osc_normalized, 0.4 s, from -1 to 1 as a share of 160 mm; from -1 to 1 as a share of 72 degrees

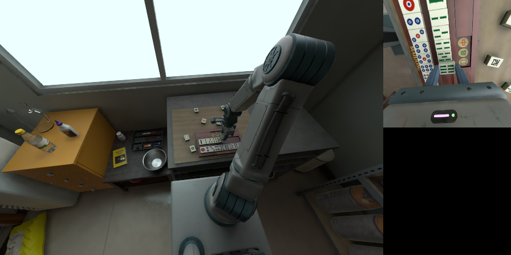R 419 -106 72, 0 0 -100, 100 -1 0, 39. Base. Camera -2 142 735, 61 -7 -79, -11 -99 0

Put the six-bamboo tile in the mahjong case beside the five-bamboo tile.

[-0.023, -0.041, -0.040, 0.005, 0.002, 0.015, 0.47, 0.000, 0.000, 0.000]
